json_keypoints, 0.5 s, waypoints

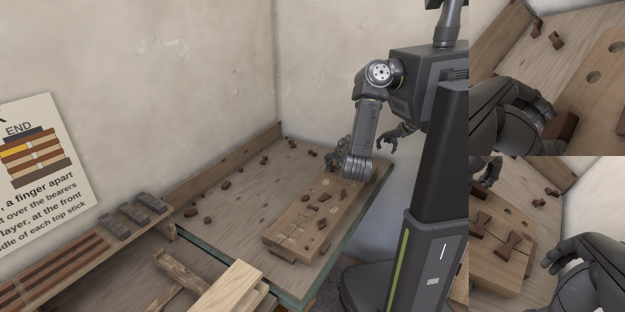R 268 -10 155, 4 2 -100, 86 50 5, 50, tips 13 8 104, 20 70 105, 5 71 106, -9 34 56, -18 33 50. L 299 228 76, 3 0 -100, -92 -40 -3, 18, tips 13 -23 104, 20 -55 105, 5 -52 104, -9 -35 47, -18 -35 43. Base. Camera -843 743 837, 88 -3 -47, -10 -99 -11
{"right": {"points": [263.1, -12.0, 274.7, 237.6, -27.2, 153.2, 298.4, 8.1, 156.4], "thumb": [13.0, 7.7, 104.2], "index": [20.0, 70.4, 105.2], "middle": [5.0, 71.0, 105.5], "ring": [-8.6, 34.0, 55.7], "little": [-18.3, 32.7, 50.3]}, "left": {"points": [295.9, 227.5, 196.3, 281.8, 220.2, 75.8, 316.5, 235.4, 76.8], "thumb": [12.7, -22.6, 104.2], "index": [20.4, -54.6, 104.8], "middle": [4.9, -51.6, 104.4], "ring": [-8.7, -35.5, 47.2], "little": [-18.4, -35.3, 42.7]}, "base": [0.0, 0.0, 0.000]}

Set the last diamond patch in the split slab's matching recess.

{"right": {"points": [263.0, -11.9, 274.7, 237.4, -27.1, 153.2, 298.3, 8.2, 156.4], "thumb": [12.7, 8.2, 104.6], "index": [20.0, 70.6, 105.2], "middle": [4.9, 71.1, 105.5], "ring": [-8.7, 34.0, 55.8], "little": [-18.1, 32.7, 50.4]}, "left": {"points": [296.2, 227.6, 196.4, 281.1, 219.9, 75.9, 317.6, 235.8, 76.9], "thumb": [13.2, -22.2, 104.3], "index": [20.3, -56.4, 104.9], "middle": [4.9, -53.2, 104.5], "ring": [-9.1, -35.8, 46.9], "little": [-18.1, -35.3, 42.6]}}
